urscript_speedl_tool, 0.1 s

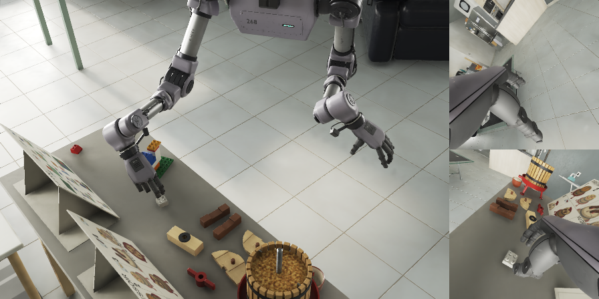R -285 1130 1145, 17 98 10, 52 0 -85, 48, tips 15 16 124, 23 79 126, 5 78 125, -11 40 66, -27 37 59. L 429 1101 1221, 13 98 14, -83 3 55, 96, tips 15 12 123, 26 -105 124, 5 -106 125, -16 -106 122, -40 -102 103. Base. Camera 1212, -3 65 76, 100 5 0

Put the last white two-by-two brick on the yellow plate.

speedl(in_tool([-0.016, 0.006, 0.050, -0.02, 0.08, 0.13]), a=5) # right
rq_move(147) # right
set_thumb([0.000, 0.000, 0.000]) # right
set_index([0.000, 0.000, 0.000]) # right
set_middle([0.000, 0.000, 0.000]) # right
set_ring([0.000, 0.000, 0.000]) # right
set_little([0.000, 0.000, 0.000]) # right
speedl(in_tool([0.000, 0.000, 0.000, 0.00, 0.00, 0.00]), a=5) # left
rq_move(0) # left
set_thumb([0.000, 0.000, 0.000]) # left
set_index([0.000, 0.000, 0.000]) # left
set_middle([0.000, 0.000, 0.000]) # left
set_ring([0.000, 0.000, 0.000]) # left
set_little([0.000, 0.000, 0.000]) # left
set_base([0.000, 0.000, 0.00])
